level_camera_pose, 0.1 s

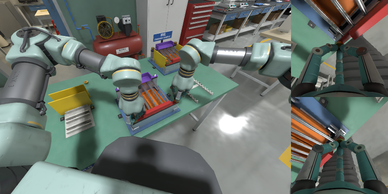R 166 418 368, 0 100 1, 62 1 -78, 6, tips 0 -11 147, 10 5 146, -9 6 146. L -52 419 247, 0 100 0, 97 0 24, 8, tips 0 11 145, 11 -7 145, -10 -6 145. Base. Camera 1335, 0 75 66, 100 0 0
R542604342500600501562501422006t500500500i500500500m500500500 L487605312500600500597500524008t500500500i500500500m500500500 B500500500

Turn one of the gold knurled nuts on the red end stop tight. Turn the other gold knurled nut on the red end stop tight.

R542606342500600500497500400008t500499501i501501501m498498501 L487606312500600500590500456008t500501501i500501500m500500501
